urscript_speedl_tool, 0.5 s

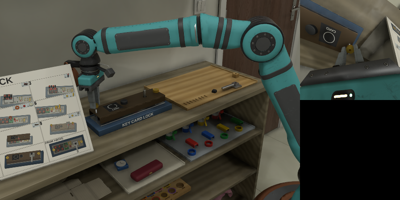R -219 490 1000, 0 100 0, -28 0 -96, 23. Base. Camera 592, -2 43 90, 100 4 0

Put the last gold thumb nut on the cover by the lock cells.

speedl(in_tool([0.002, -0.003, 0.001, 0.00, 0.00, 0.00]), a=5)
rq_move(224)
set_base([0.000, 0.000, 0.000])
